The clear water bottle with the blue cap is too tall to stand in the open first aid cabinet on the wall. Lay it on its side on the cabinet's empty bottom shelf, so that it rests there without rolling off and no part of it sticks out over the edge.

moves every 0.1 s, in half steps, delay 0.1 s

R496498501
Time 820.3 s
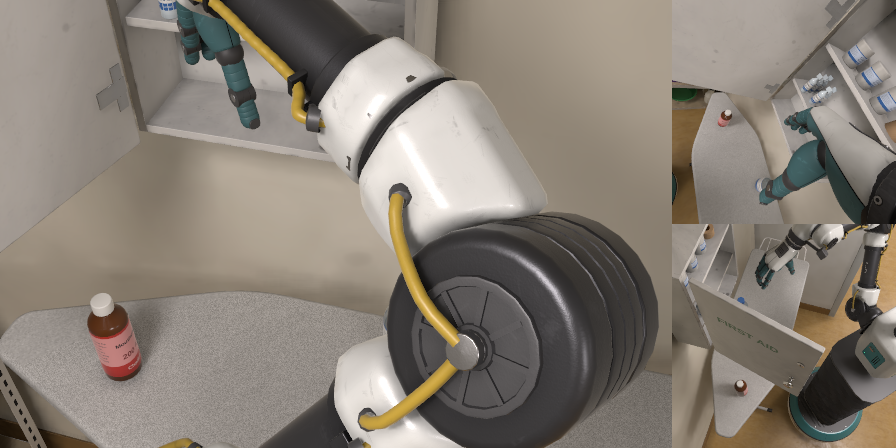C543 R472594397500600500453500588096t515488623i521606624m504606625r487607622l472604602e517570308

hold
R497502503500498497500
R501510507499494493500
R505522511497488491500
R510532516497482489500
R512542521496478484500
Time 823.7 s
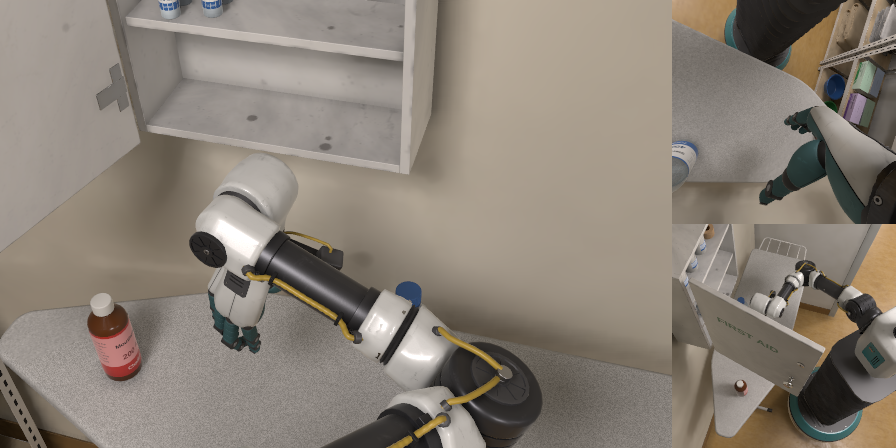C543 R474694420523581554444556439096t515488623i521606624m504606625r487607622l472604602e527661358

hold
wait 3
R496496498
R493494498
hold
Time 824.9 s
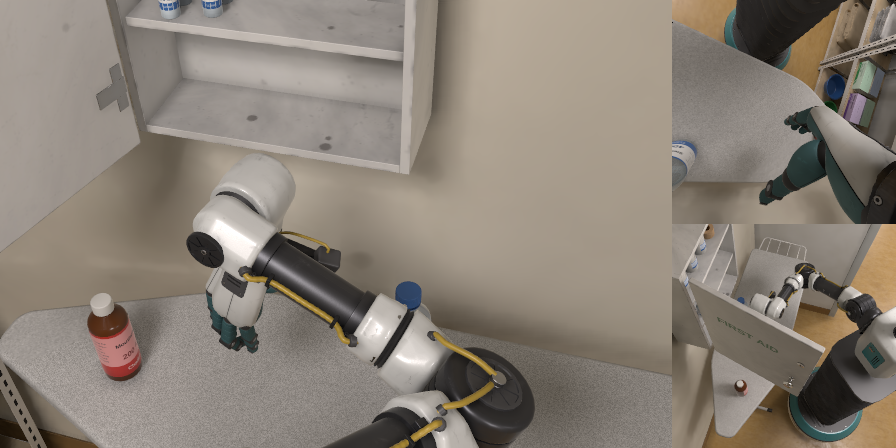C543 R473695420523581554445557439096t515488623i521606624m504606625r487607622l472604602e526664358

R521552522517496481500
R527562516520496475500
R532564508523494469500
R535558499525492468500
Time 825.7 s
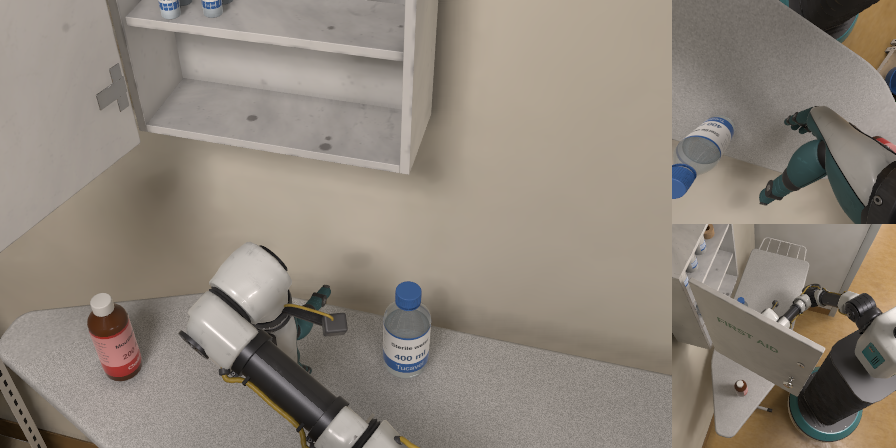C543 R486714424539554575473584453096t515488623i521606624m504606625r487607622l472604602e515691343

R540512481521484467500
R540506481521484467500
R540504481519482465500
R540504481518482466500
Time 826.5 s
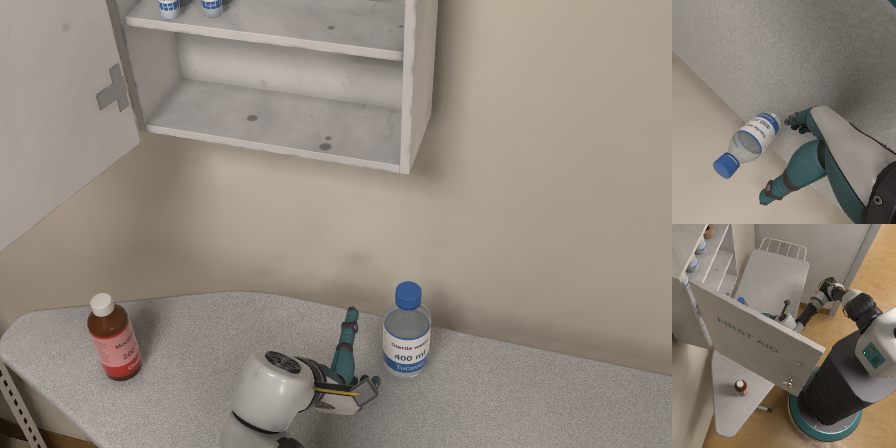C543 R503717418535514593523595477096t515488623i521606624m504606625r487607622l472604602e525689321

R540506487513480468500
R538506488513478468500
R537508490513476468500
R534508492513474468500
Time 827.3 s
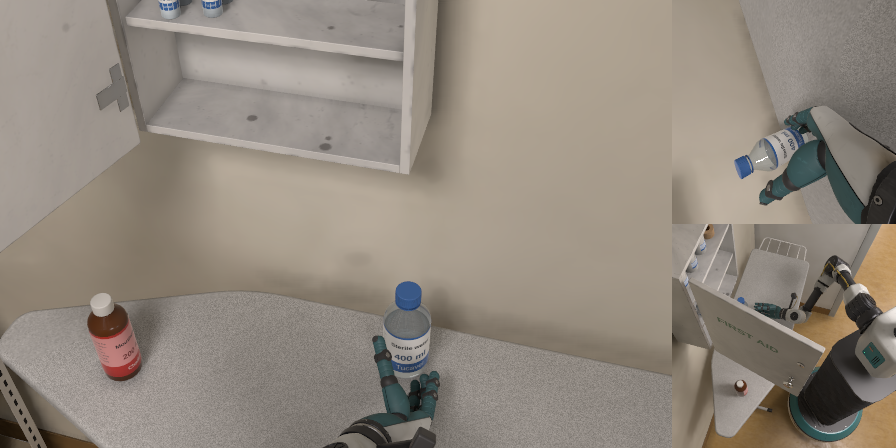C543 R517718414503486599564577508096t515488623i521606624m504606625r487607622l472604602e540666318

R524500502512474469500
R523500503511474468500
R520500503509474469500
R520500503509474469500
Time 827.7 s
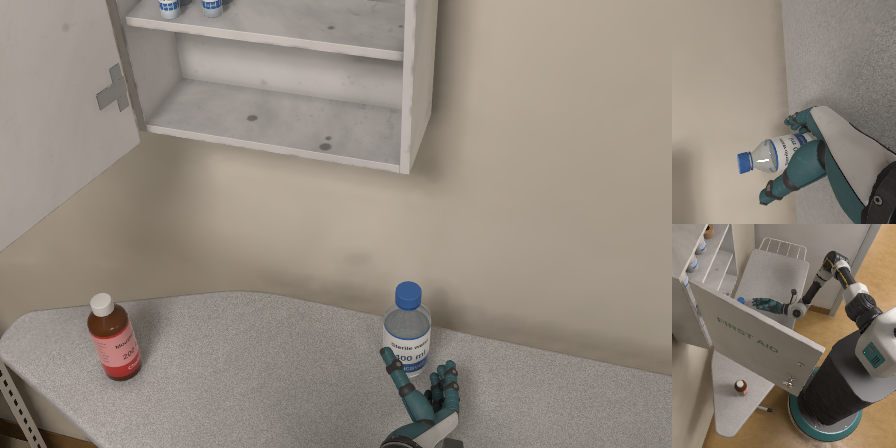C543 R522719415482480596575560527096t515488623i521606624m504606625r487607622l472604602e542661320

R521498505508474468500
R524500505508476468500
R525500506508476468500
R527500508508476468500
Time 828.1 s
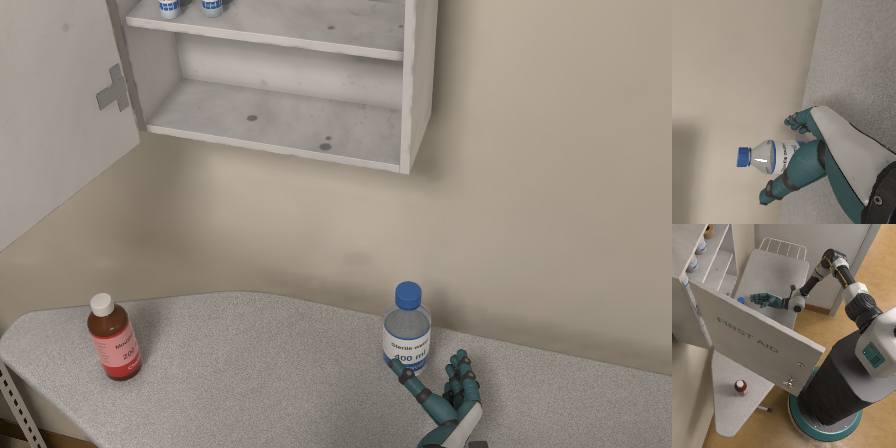C543 R526720415461481590580541543096t515488623i521606624m504606625r487607622l472604602e543658323

R530498508506474469500
R531498509504472469500
R531494512504472469500
R529492513502472470500
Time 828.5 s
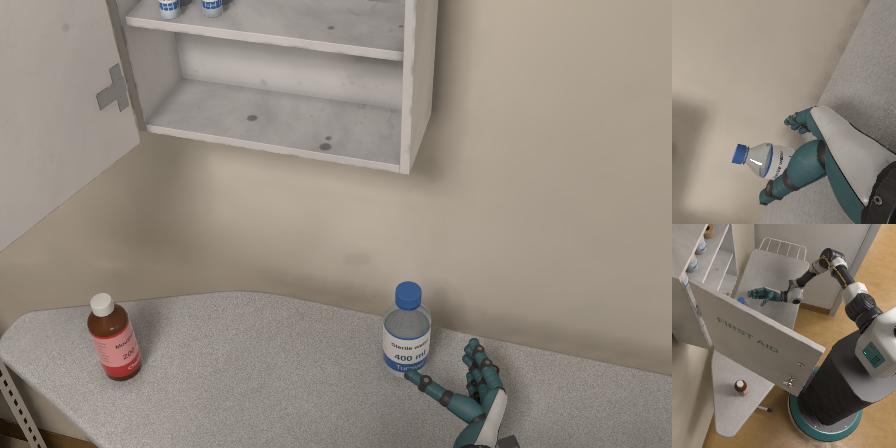C543 R531720416442487581578522559096t515488623i521606624m504606625r487607622l472604602e543656326

R528488515501470472500
R528488515498470472500
R527486516496470473500
R525486515495474474500
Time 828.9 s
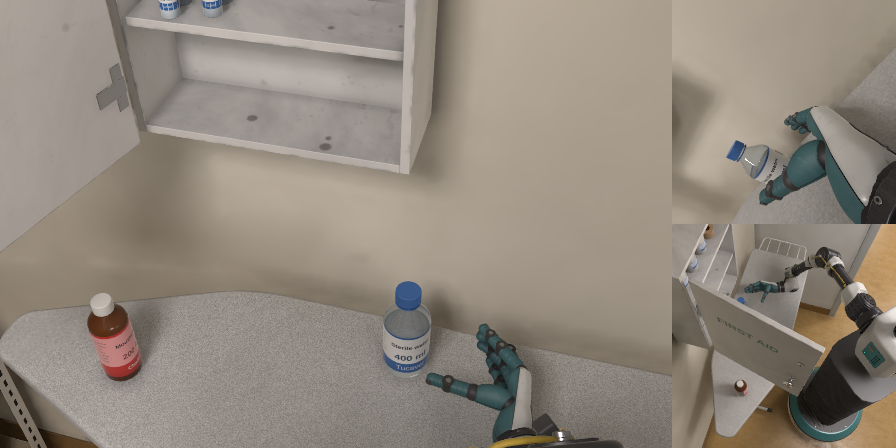C543 R537720418426500567567507574096t515488623i521606624m504606625r487607622l472604602e542654331

R524486513495478477500
R520488509493484481500
R513488505495488489500
R504490502496494493500
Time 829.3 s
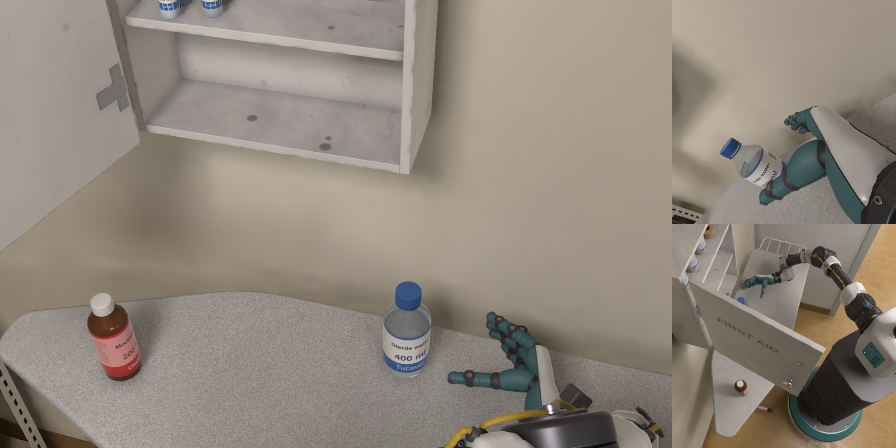C543 R542719421417514554555501584096t515488623i521606624m504606625r487607622l472604602e541652336

hold
hold
hold
hold
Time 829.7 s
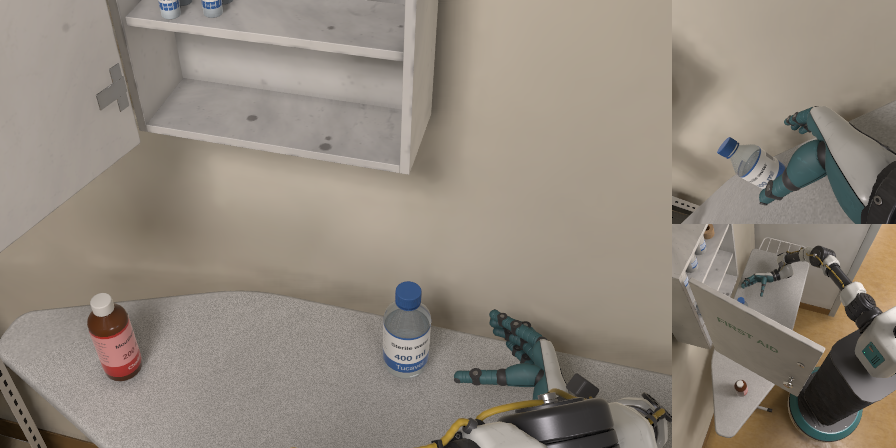C543 R543719421416518552553501585096t515488623i521606624m504606625r487607622l472604602e541651338

hold
R493492498
hold
R493492498
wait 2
R481498507503498500500t500505501i500495501m500495500r500495500l500497502
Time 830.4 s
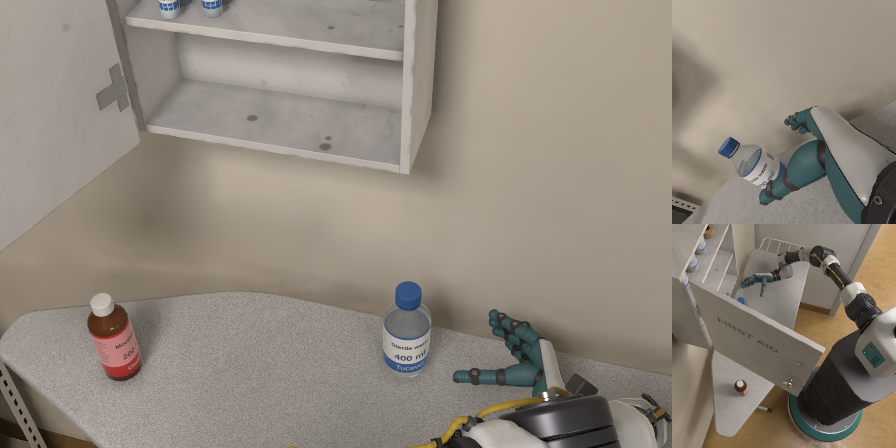C543 R543719421416518552553501585096t515488623i521606624m504606625r487607622l472604602e541650338

R466504516
R446512527m500495500r500495500l500497502
R433518534t500506501i500497500m500499500
R427522539t500501500i500499500m500499500
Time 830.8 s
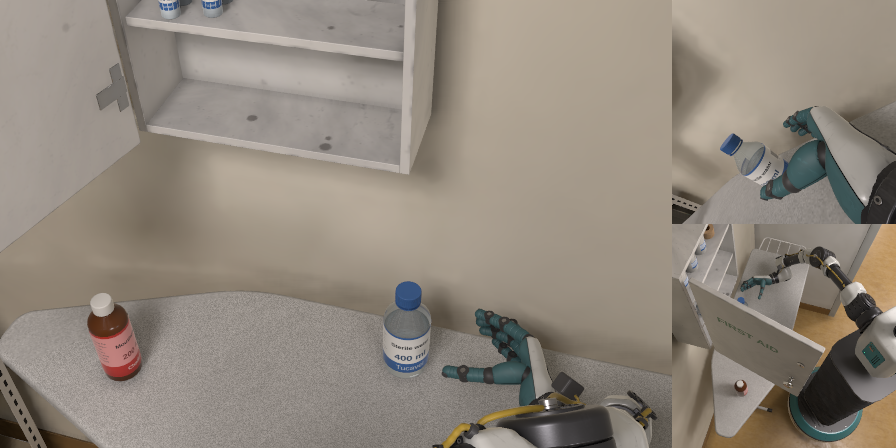C543 R538720424416517551552500585093t515493624i521601625m504602625r488602622l472601604e541653337

R427524539
R438522534t500498500i500501500
R451516527t500505500i500495500m500495500r500495500l500496502
R464510518
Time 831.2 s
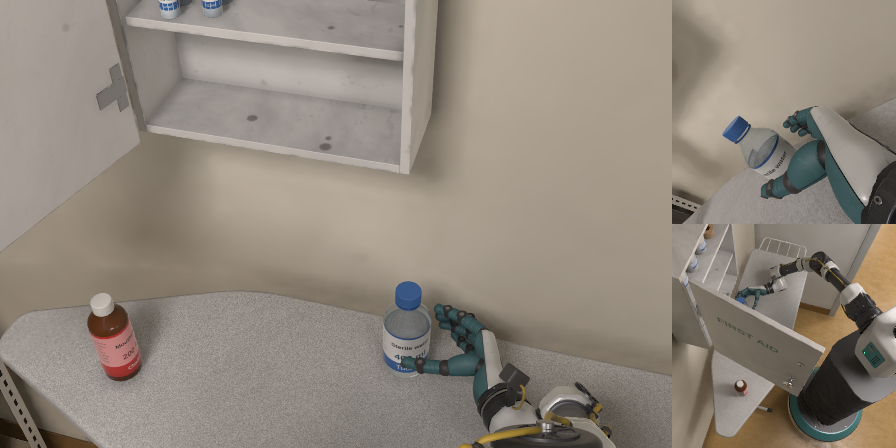C543 R524725431416516551552500585091t515494624i521600625m504601625r488601622l472601604e539661337

R476506512t500505500i500495500m500495500r500495500
R486502505i500499500m500499500r500497500l501497501
Rt500509501i500495501m500497500
Rt500503500i500498500m500499500
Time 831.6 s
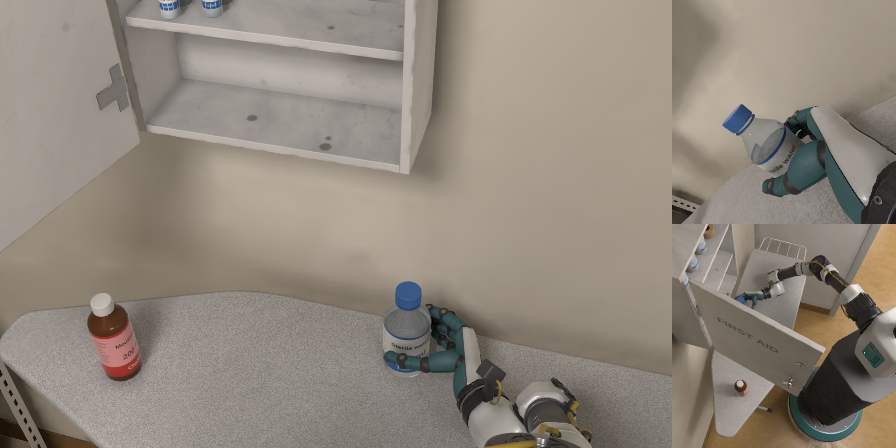C543 R519728434416517551552500585081t515499624i521594625m504596625r488595622l472597606e537665337

Rt500508500i500496500m500498500r500495500l500496502
Rt500501499i500498499m500495500l500488502
Rt500502500i500496500r500495500l500489502
Rt500503500i500495500m500495500r500495500
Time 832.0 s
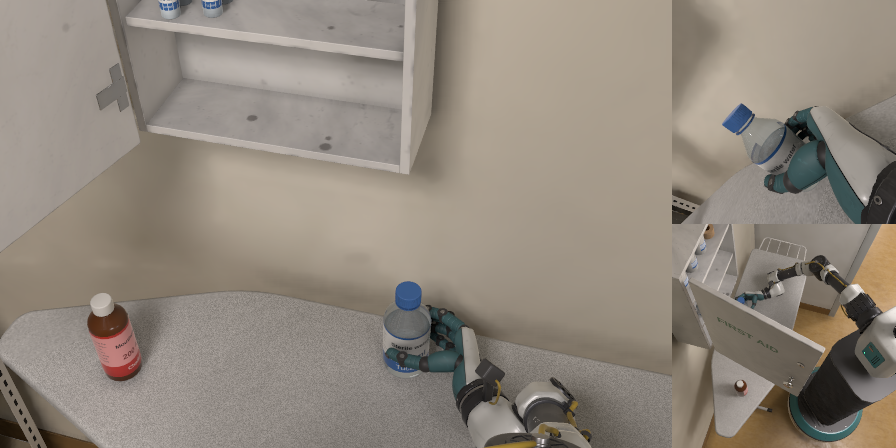C543 R519728434416517551552500585070t515507625i521590625m504593625r488591622l473591608e537665337

Rt500504500i500494500m500495500r500495500l500495500
Ri501500500m500495500r500495500l500494500
Rt500498500i500501500m500495500r500495500
Rt499500500i500499500m499500500r499500500l500498500
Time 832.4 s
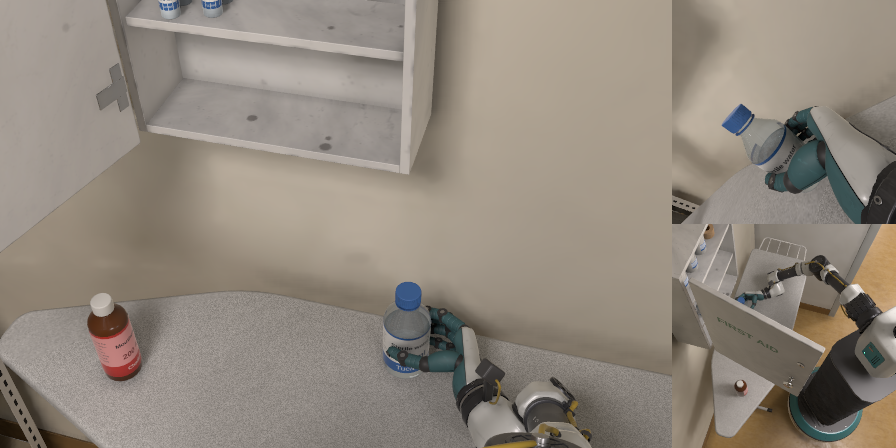C543 R519728434416517551552500585063t515508625i521587625m504587625r488586622l473580609e537665337

Rt500512500i499493500m500498500r500499500l500505500
Rt501523498i500487500m500495500r500497500l500505500
Rt502530496i500485499m500493499
Rt502528496m500493499r500496500
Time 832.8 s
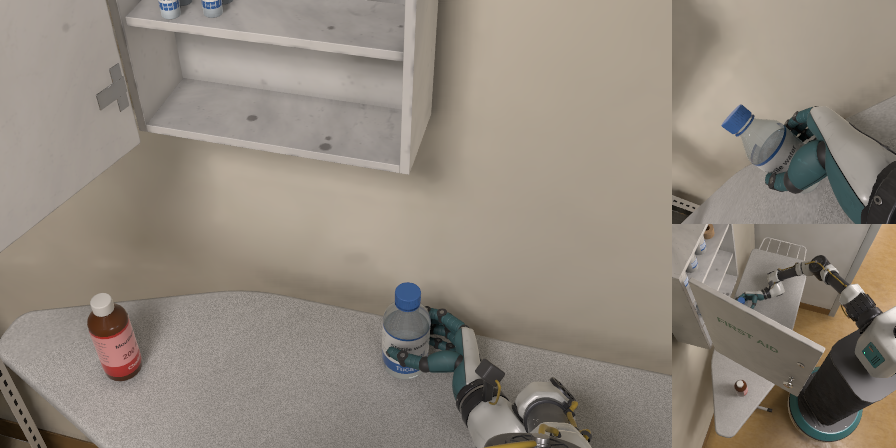C543 R519728434416517551552500585061t515509625i521585625m504586625r487585622l473582609e537665337

Rt501528495i499484498m500491498r500496500l500498500
Rr500495500
hold
hold
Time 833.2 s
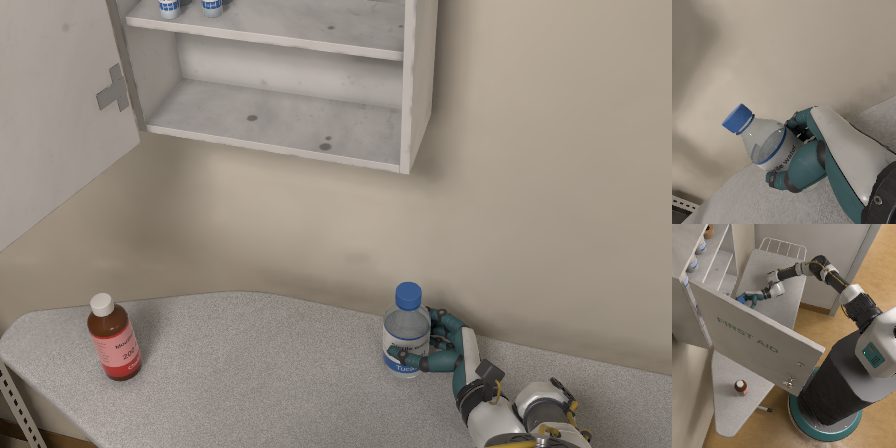C543 R519728434416517551552500585058t515511625i521584625m504584625r487584622l473582609e537665337

hold
hold
R500498500
hold
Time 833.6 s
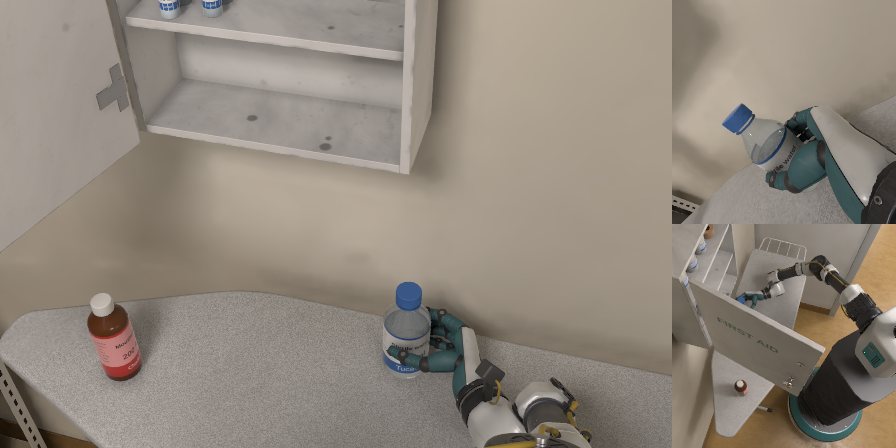C543 R519728434416517551552500585058t516511625i521584625m504584625r487583622l472581609e537665337

hold
hold
R499488499
R499476499
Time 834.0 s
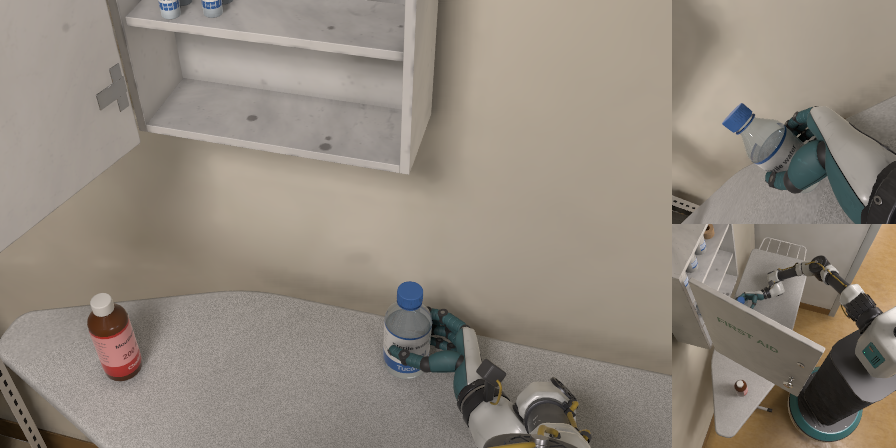C543 R520728434416517551552500585058t516511625i521584625m504584625r487583622l472581609e537665337

R497458500
R494448500
R490448498503502514500
R487454498504504530500
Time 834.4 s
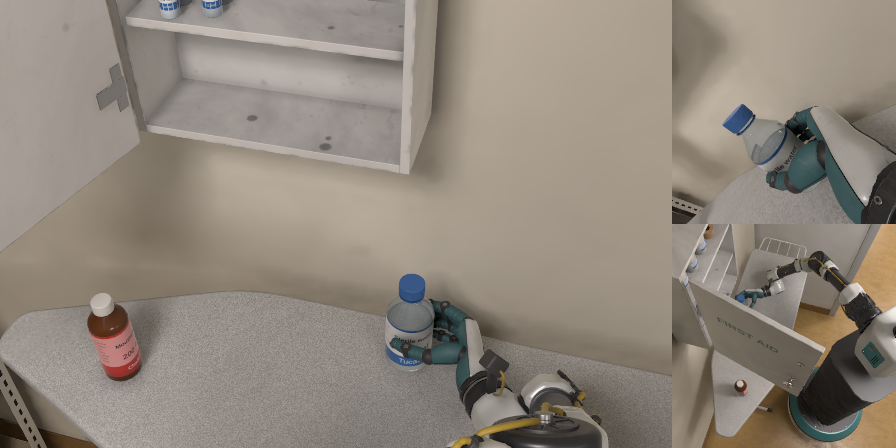C543 R520722435416517551552500585058t515511625i520584625m503584625r487584622l472581609e539657339

R487462495503504541500
R487464495505502543500
R487464495505502543500
R485462495505502543500
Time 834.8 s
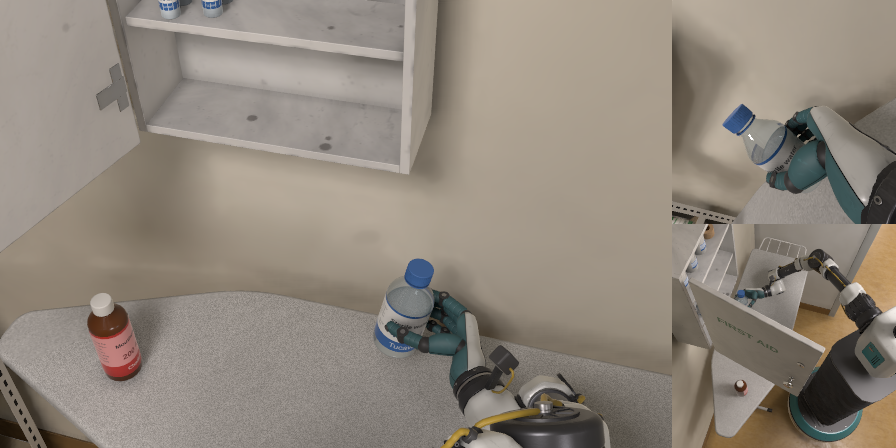C543 R518715434416496554553510584058t515511625i520584625m503584625r487584622l472581609e539656338

R483464494502500542500
R480466494505498543500
R480464494505498543500
R478464494505498543500
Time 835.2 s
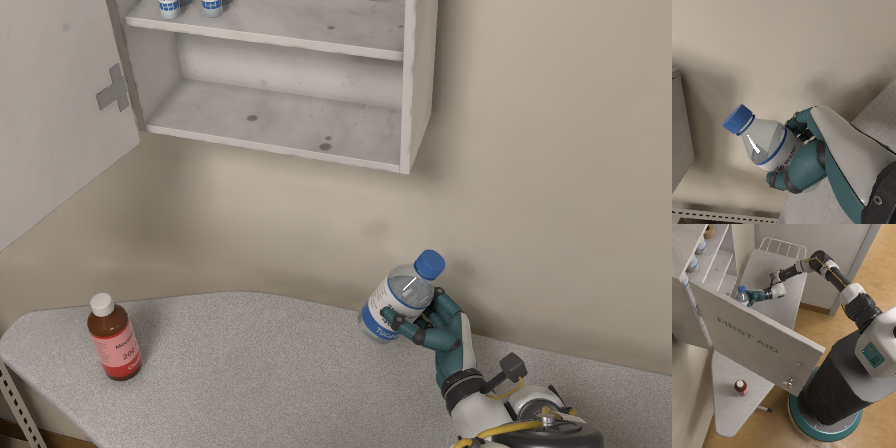C543 R516708434421471553548523584058t515511624i520584625m503584625r487584622l472581609e539659337

R475466494503498541500
R475466494503496541500
R472466494505496543500
R470466492505496543500
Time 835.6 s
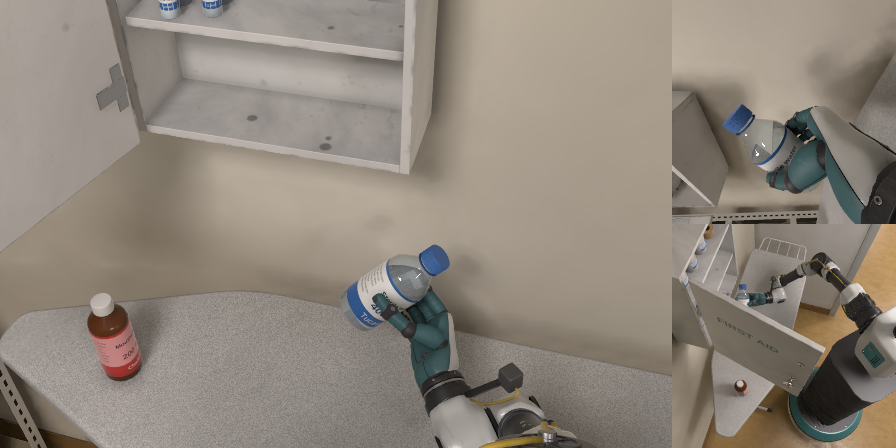C543 R512701432432448551539533586058t515511624i520584625m503584625r487584622l472581609e539662335

R469466491505496543500
R468466492503496541500
R468468492503496541500
R468468492505496543500
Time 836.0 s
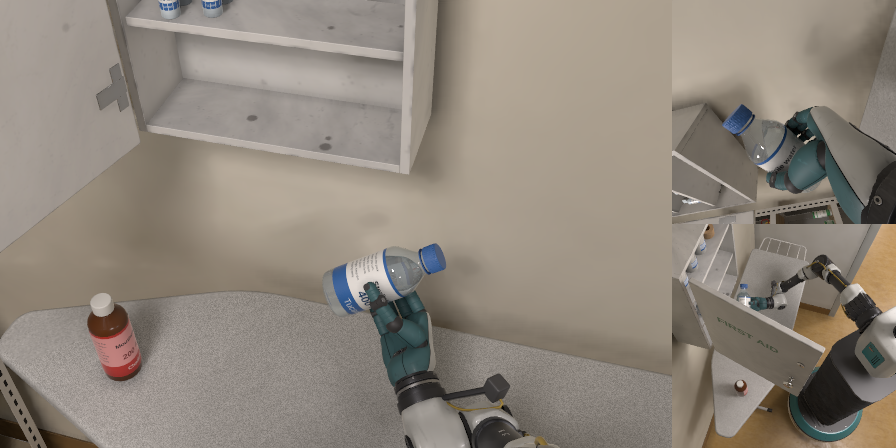C543 R508694431448429548526541588058t515511624i520584625m503584625r487584622l472581609e538665333

R468468492505496543500
R468468492505496543500
R468468492503496541500
R468468492503496541500
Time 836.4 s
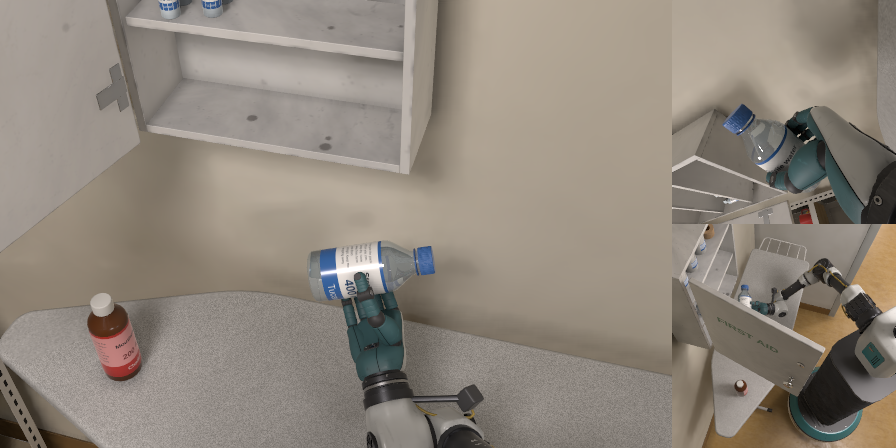C543 R503688429470416545511543589058t515511624i520584625m503584625r487584622l472581609e536670331

R468468492505496540500
R468468492506494541500
R469466494506494541500
R470466492505494543500
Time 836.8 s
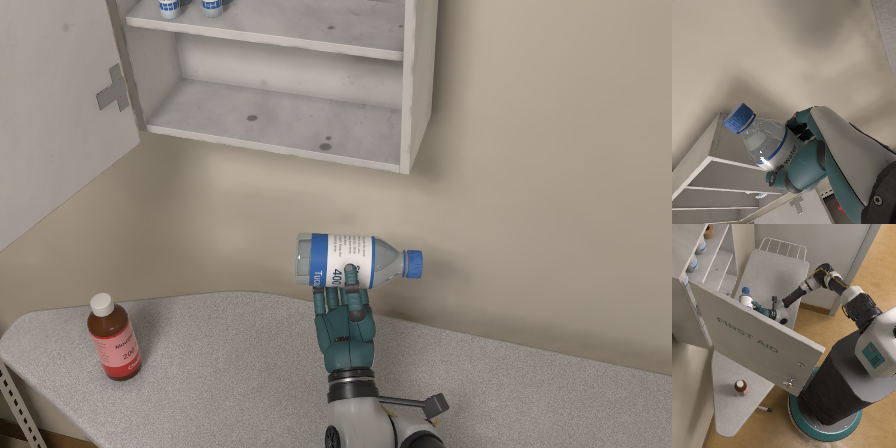C543 R498683428494409541497542591058t515511624i520584625m503584625r487584622l472581609e533676329

R472468494505494540500
R472466494505492540500t499527495i501484499m501492499
R473466492506492541500
R473464492506492541500
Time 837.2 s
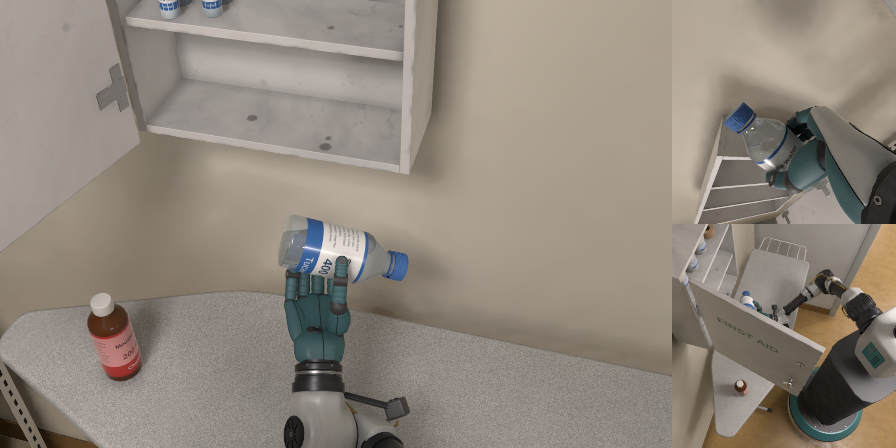C543 R494677426518410539481535592058t516511624i521584625m504584625r487584622l472581609e529683327

R475466494506492541500
R478464494505490540500
R478466494508490540500
R479464492508490540500
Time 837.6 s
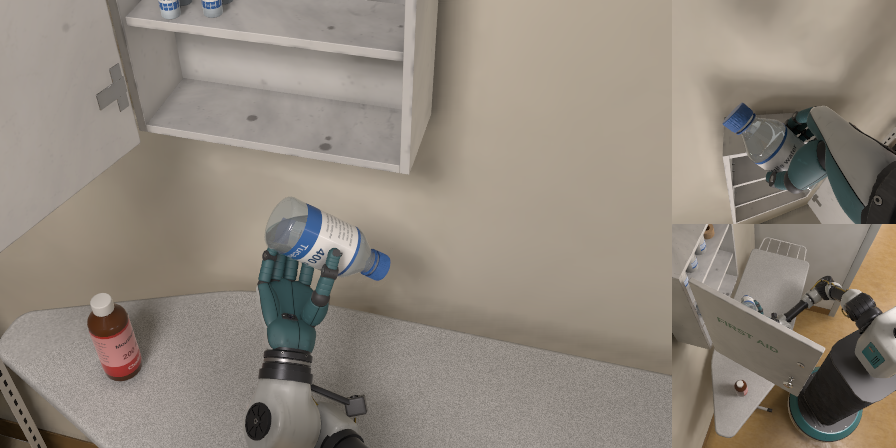C543 R490671425541417537467525591058t515511624i522585625m504585625r487584622l472581609e525689326

R480464494508490540500
R482464493506488538500
R482466493505488540500
R482466493505490540500
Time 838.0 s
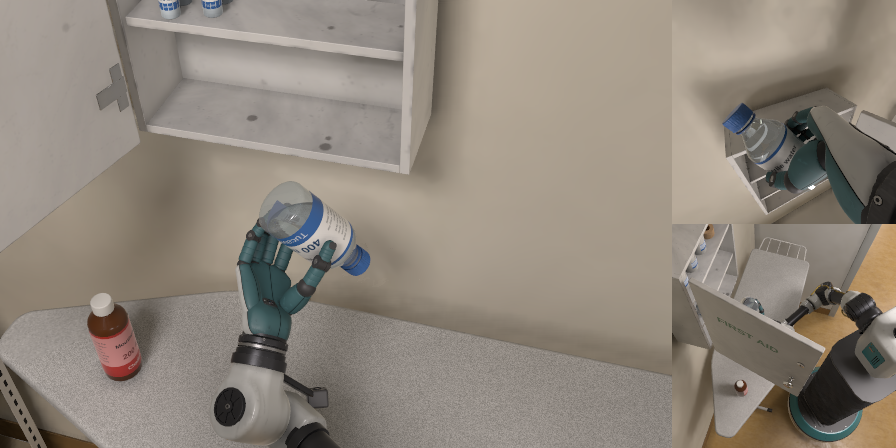C543 R488665424560429537456510589058t515511624i522584625m504585625r487584622l472581609e519694326

R482464493508490540500
R482462493508490540500
R485464493508488540500
R485464493508488540500
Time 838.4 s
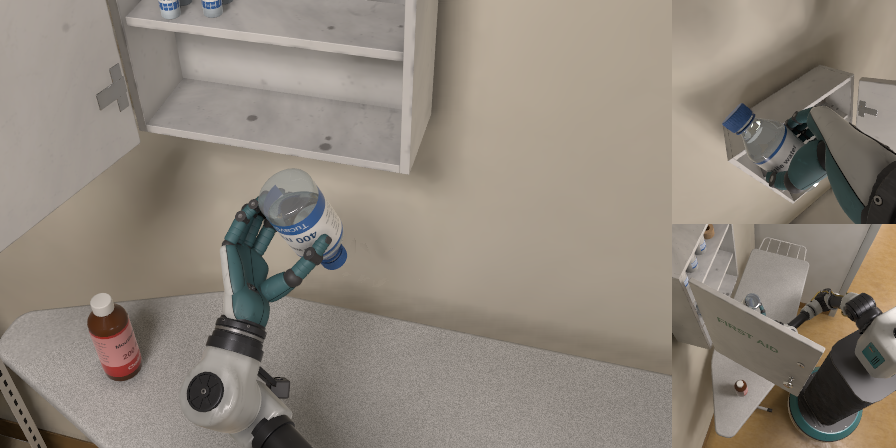C543 R485660422574446539450493586058t515511624i522584625m504585625r487584622l472581609e513699327

R485464493508490540500
R485466493508490537500
R489476494505494526500
hold
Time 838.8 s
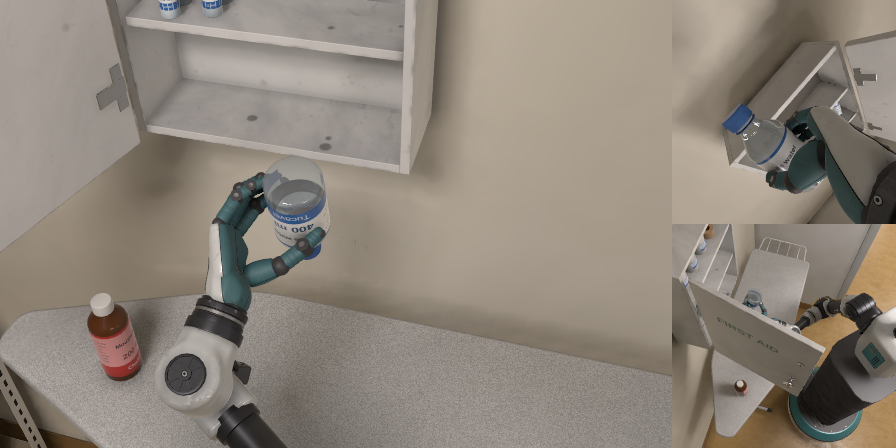C543 R483654421584466543448475582058t515511624i522584625m504584625r487584622l472581609e505704329

hold
R497496500
hold
hold
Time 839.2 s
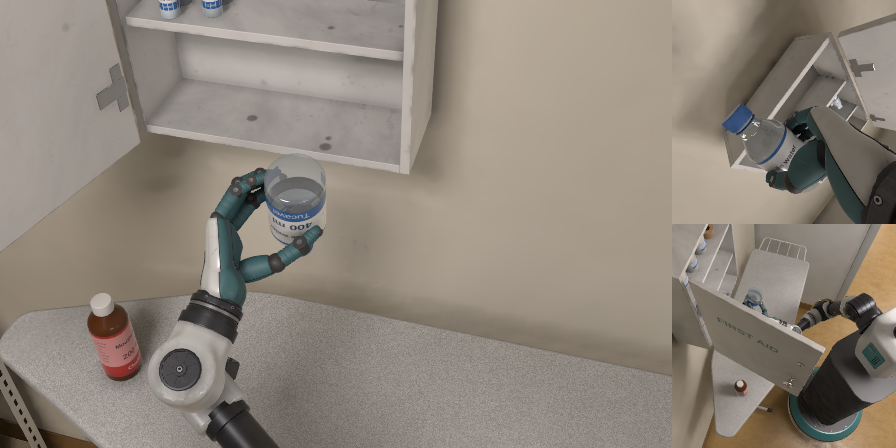C543 R483654421585470544448471581058t515511624i522584625m504584625r487584622l472581609e503705329

R492484497504496516500
R487472495506492530500
R485462493509490541500
R483464494508490540500
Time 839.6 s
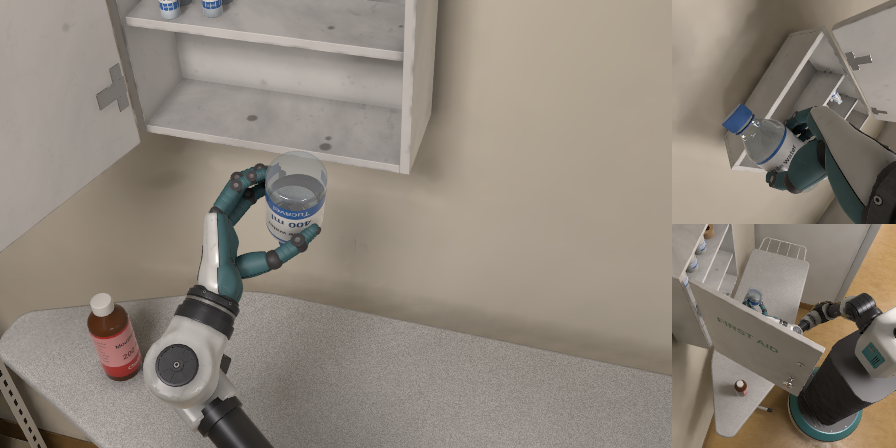C543 R482652421586477545449465579058t515511624i522584625m504584625r487584622l472581609e499707330

R483464494509488541500
R485466495509488538500
R486466497510490540500
R487466498510490540500
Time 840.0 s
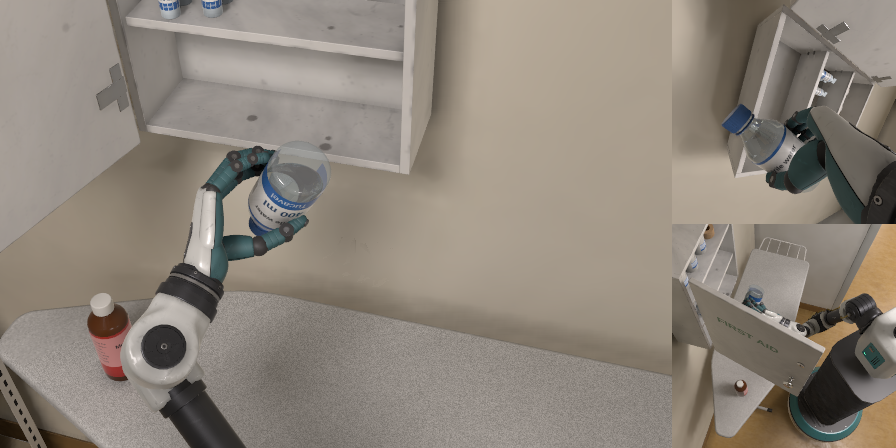C543 R479646420586498551456448573058t515511624i522584625m504584625r487584622l472581609e487710334

R484468501510488540500
R484470501509488538500
R484472501508488540500
R484472504508488540500
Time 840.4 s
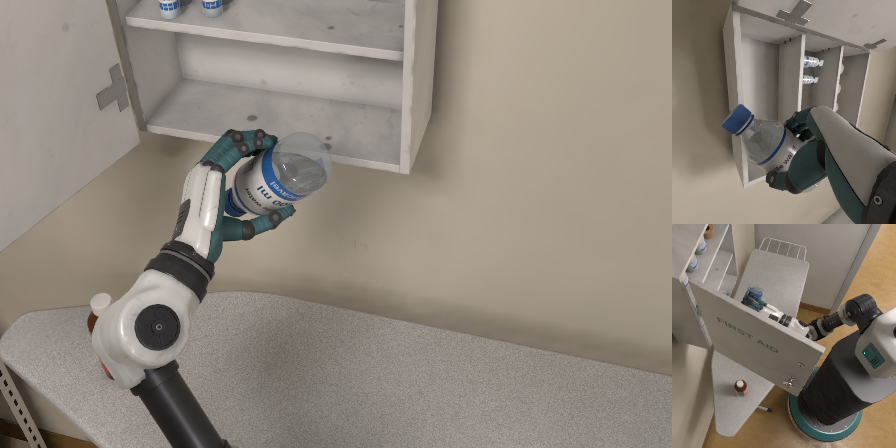C543 R477642421580518558467432566058t515511624i522584625m504584625r487584622l472581609e475711340

R486474505508490540500
R487476510508490540500
R488480511506490541500
R491482511503490541500t501528495m499493499r501495499
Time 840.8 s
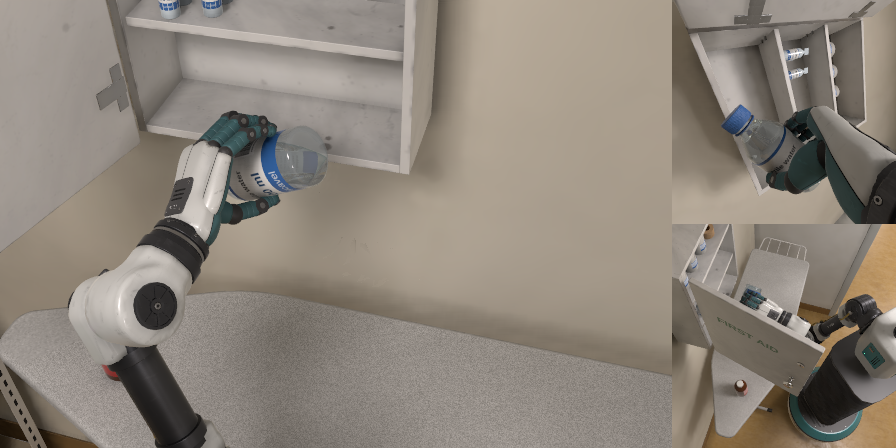C543 R474638423568535565482422561058t515510624i522584625m504584625r487584622l472581609e467708348

R494484511503492541500
R495486513502494540500
R498488513501496538500
R500490511499498534500
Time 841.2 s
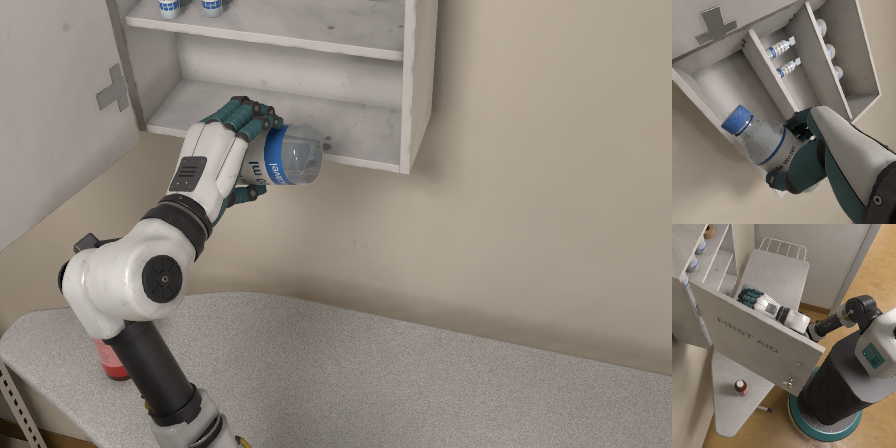C543 R473637426552551569501419558058t515510624i522583625m504584625r488583621l472581609e465704356

R501492507499500525500
R500494503500500517500
R499494499500500511500
hold
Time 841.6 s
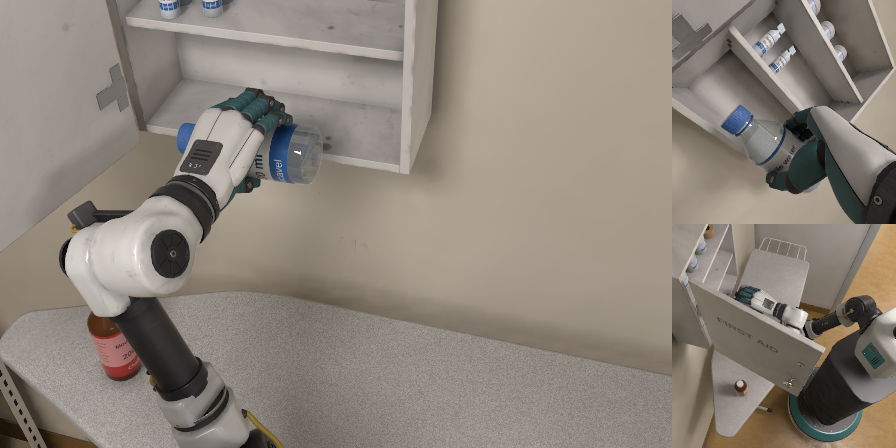C543 R473636429541560569516421559058t515510624i522583625m503584625r488583621l472581609e467700361

hold
hold
hold
hold
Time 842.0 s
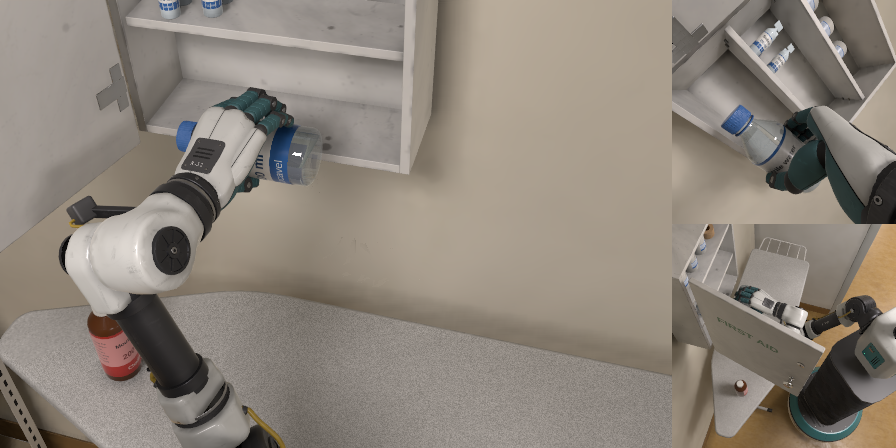C543 R473636429539561569518422559058t515510624i522583625m503584625r488583621l472581609e467700362

R497494494t502529495r500496500
hold
R497494494
hold
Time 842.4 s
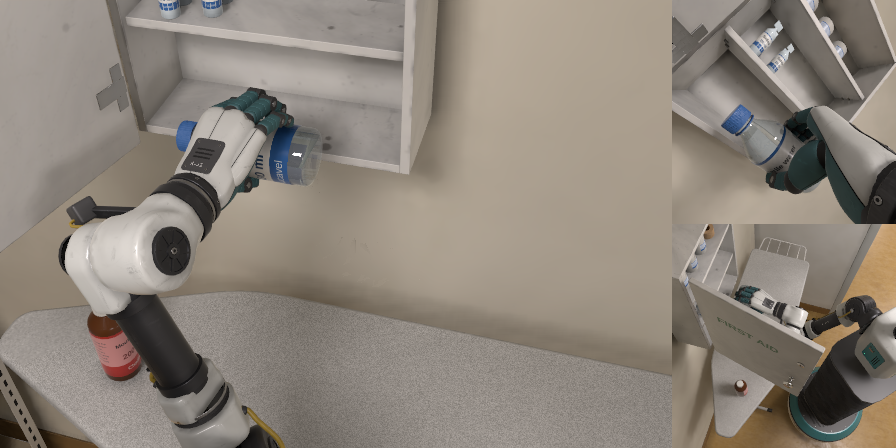C543 R473636429539561569518421559058t515510624i522584625m503584625r488583622l472581609e467700362

hold
R503496511494498500500
R506496530492496500500
R513494551492498500500
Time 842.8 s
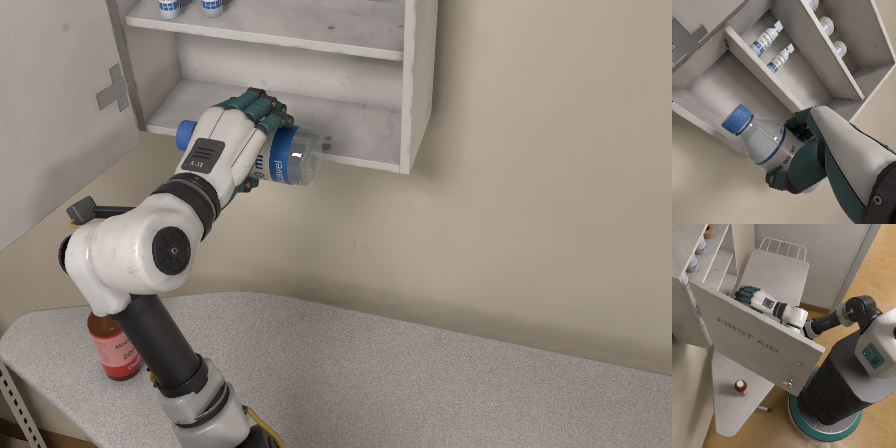C543 R473636429539562568518422560058t516510624i522584625m503584625r488583622l472581609e468699362

R517496564
R518496571493500501500
R520496573487500504500
R518498568481500507500
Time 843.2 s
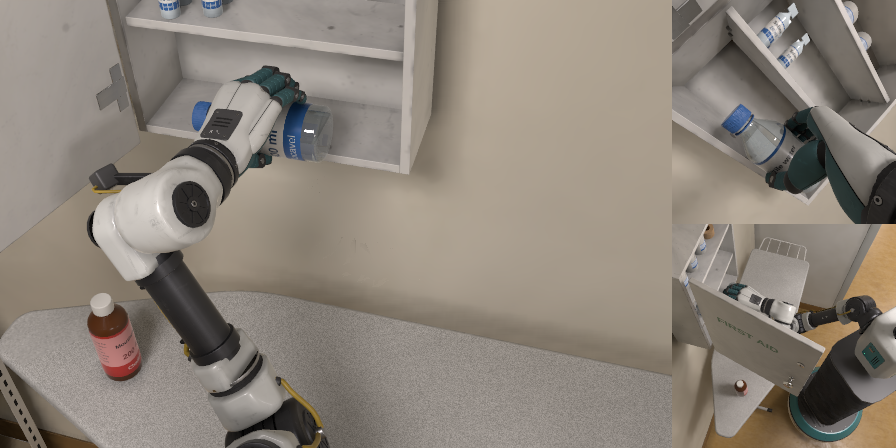C543 R476637441538565565517426564058t516510624i522584625m503584625r488583622l472581609e478693367

R516502563479500507500
R513504554481500507500
R512500544484500504500
R511498531487500504500
